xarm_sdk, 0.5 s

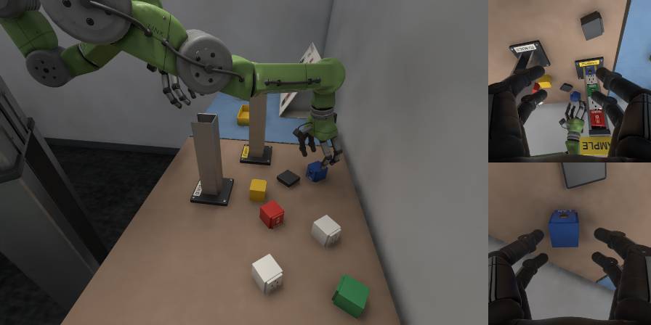R 629 -268 75, 16 -1 -99, 5 100 0, 64, tips 18 -40 147, 18 39 147, -18 39 147, -18 -39 147. L 346 32 229, 24 -33 -91, 80 60 0, 64, tips 18 40 147, 18 -40 147, -18 -40 147, -18 40 147. Base. Camera 127 -647 492, 42 68 -60, 85 -52 -1
right.set_servo_cartesian([628.9, -268.2, 75.3, -179.9, 9.0, 177.2])
right.set_gripper_position(430)
right.move_thumb(18.4, -40.4, 146.8)
right.move_index(18.4, 39.4, 146.8)
right.move_middle(-18.4, 39.4, 146.8)
right.move_ring(-18.4, -39.4, 146.8)
left.set_servo_cartesian([346.0, 31.7, 229.3, -179.9, 24.2, 126.8])
left.set_gripper_position(433)
left.move_thumb(18.4, 40.4, 146.5)
left.move_index(18.4, -39.9, 146.9)
left.move_middle(-18.4, -39.8, 146.9)
left.move_ring(-18.4, 39.7, 146.6)
base.move(0.0, 0.0, 0.0)

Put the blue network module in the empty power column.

right.set_servo_cartesian([627.7, -275.2, 50.7, -179.9, 8.9, 177.6])
right.set_gripper_position(434)
right.move_thumb(18.4, -40.2, 146.8)
right.move_index(18.4, 39.7, 146.8)
right.move_middle(-18.4, 39.7, 146.8)
right.move_ring(-18.4, -39.7, 146.8)
left.set_servo_cartesian([346.1, 31.6, 229.3, -179.9, 24.3, 126.8])
left.set_gripper_position(436)
left.move_thumb(18.4, 40.9, 146.8)
left.move_index(18.4, -40.2, 146.9)
left.move_middle(-18.4, -40.2, 146.9)
left.move_ring(-18.4, 40.2, 146.9)
